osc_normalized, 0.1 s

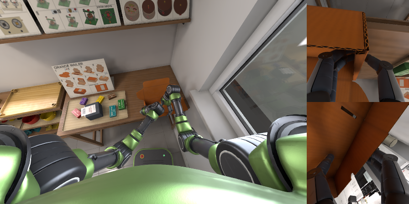R 444 -125 868, -54 -8 -84, -57 -69 44, 68, tips 0 -66 145, 12 18 146, -12 20 147. L 479 50 850, 43 10 -90, -20 98 1, 3, tips 0 8 143, 12 -12 142, -12 -12 145. Base. Head -2 60. Camera 92 -2 1666, 50 -2 -86, -3 -100 0

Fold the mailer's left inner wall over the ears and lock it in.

[0.000, 0.002, 0.000, 0.000, 0.000, 0.000, -0.22, 0.000, 0.000, 0.000, 0.000, 0.000, 0.000, 0.000, 0.000, 0.000, 0.000, 0.000, 0.000, 0.000, 0.000, 0.000, 1.00, 0.000, 0.000, 0.000, 0.000, 0.000, 0.000, 0.000, 0.000, 0.000, 0.000, -0.001, -0.001, 0.000, 0.000]
